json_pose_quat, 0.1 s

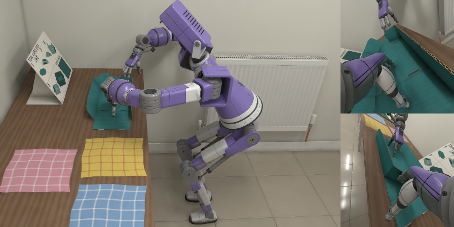R 450 -307 56, 0 1 -100, 66 75 0, 96, tips 15 -13 123, 21 105 125, 5 105 126, -13 107 122. L 555 -6 13, 1 -1 -100, 0 100 -1, 73, tips 15 14 121, 15 -105 124, 6 -43 74, -10 -40 66. Base. Camera 471 1662 1051, -11 -84 -54, -99 9 6
{"right": {"position": [0.450, -0.307, 0.056], "rotation": [0.003, -0.355, -0.935, -0.002], "gripper": 0.096, "thumb": [0.015, -0.013, 0.123], "index": [0.021, 0.105, 0.125], "middle": [0.005, 0.105, 0.126], "ring": [-0.013, 0.107, 0.122]}, "left": {"position": [0.555, -0.006, 0.013], "rotation": [0.005, 0.002, 1.000, -0.004], "gripper": 0.073, "thumb": [0.015, 0.014, 0.121], "index": [0.015, -0.105, 0.124], "middle": [0.006, -0.043, 0.074], "ring": [-0.010, -0.040, 0.066]}, "base": [0.000, 0.000, 0.000]}

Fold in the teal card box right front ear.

{"right": {"position": [0.469, -0.293, 0.055], "rotation": [0.002, -0.356, -0.934, -0.001], "index": [0.021, 0.106, 0.124], "middle": [0.004, 0.106, 0.125], "ring": [-0.013, 0.106, 0.122]}, "left": {"position": [0.554, -0.004, -0.001], "rotation": [0.001, 0.003, 1.000, 0.002], "gripper": 0.058, "thumb": [0.014, 0.007, 0.123], "index": [0.016, -0.091, 0.127], "ring": [-0.010, -0.041, 0.065]}}
